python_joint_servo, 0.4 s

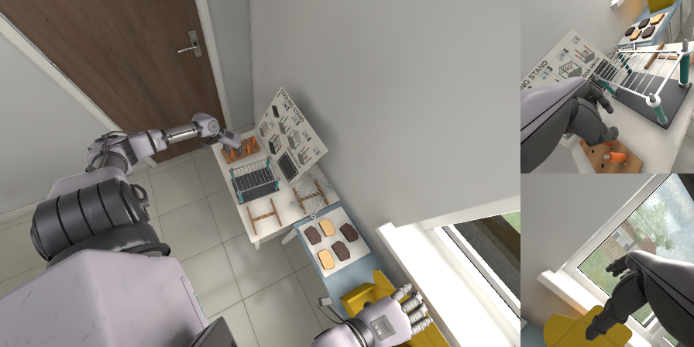R joints -25 3 140 158 40 -165, 426 -211 1128, 62 -24 -74, 75 -7 65, 96, tips 15 -12 123, 26 105 124, 5 106 125, -16 106 122, -40 102 103. L joints -16 57 88 89 -47 -56, 368 519 931, 0 0 -100, -78 62 0, 14, tips 15 -26 124, 22 -66 126, 5 -43 74, -11 -40 66, -27 -38 60. Torso joints 630. Base. Head 55 65. Camera 195 50 1722, 24 35 -90, 82 -57 0
right.servo_j([-0.437, 0.049, 2.444, 2.754, 0.694, -2.881])
right.gripper.move(0.096)
right.move_thumb(0.015, -0.012, 0.123)
right.move_index(0.026, 0.105, 0.124)
right.move_middle(0.005, 0.106, 0.125)
right.move_ring(-0.016, 0.106, 0.122)
right.move_little(-0.040, 0.102, 0.103)
left.servo_j([-0.282, 0.991, 1.544, 1.550, -0.829, -0.984])
left.gripper.move(0.014)
left.move_thumb(0.015, -0.026, 0.124)
left.move_index(0.022, -0.066, 0.126)
left.move_middle(0.005, -0.043, 0.074)
left.move_ring(-0.011, -0.040, 0.066)
left.move_little(-0.027, -0.038, 0.060)
torso.move(0.630)
base.move(0.000, 0.000, 0.000)
head.move(0.966, 1.127)

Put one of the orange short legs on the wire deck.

right.servo_j([-0.437, 0.050, 2.445, 2.754, 0.696, -2.880])
left.servo_j([0.096, 0.882, 1.048, 1.570, -1.247, -1.525])
left.gripper.move(0.002)
left.move_thumb(0.015, -0.036, 0.122)
left.move_index(0.021, -0.055, 0.123)
left.move_middle(0.005, -0.043, 0.073)
left.move_ring(-0.011, -0.040, 0.065)
left.move_little(-0.027, -0.038, 0.059)
head.move(0.963, 1.127)
